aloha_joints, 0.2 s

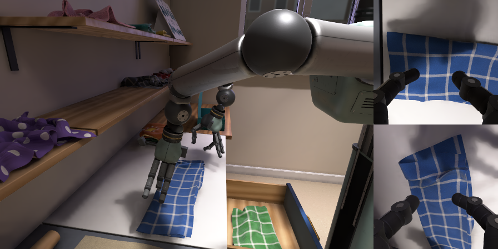R joints 89 28 -106 111 -71 -30 -3, 539 -93 877, 40 2 -92, -91 11 -40, 40, tips 0 -30 145, 23 103 129, 0 28 147, -23 99 132. L joints 96 35 -114 90 -63 -5 -123, 622 219 879, 21 0 -98, 5 -100 1, 40, tips 0 30 145, 23 -102 129, 0 -28 147, -23 -103 129. Torso joints 744. Base. Camera 445 797 1268, 16 -93 -32, -98 -18 2
[1.682, 0.613, -1.989, 1.562, -1.094, -0.085, -2.146, 0.32, 0.000, 0.030, 0.145, 0.023, -0.102, 0.129, 0.000, -0.028, 0.147, -0.023, -0.103, 0.129, 1.550, 0.486, -1.843, 1.938, -1.231, -0.527, -0.046, 0.32, 0.000, -0.030, 0.145, 0.023, 0.103, 0.129, 0.000, 0.028, 0.147, -0.023, 0.099, 0.132, 0.744, 0.000, 0.000, 0.000]

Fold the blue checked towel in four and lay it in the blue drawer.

[1.679, 0.582, -1.986, 1.517, -1.105, -0.055, -2.155, 0.32, 0.000, 0.030, 0.145, 0.023, -0.103, 0.129, 0.000, -0.028, 0.147, -0.023, -0.102, 0.129, 1.535, 0.470, -1.828, 1.933, -1.248, -0.548, 0.118, 0.32, 0.000, -0.030, 0.145, 0.023, 0.103, 0.129, 0.000, 0.028, 0.147, -0.023, 0.102, 0.129, 0.744, 0.000, 0.000, 0.000]
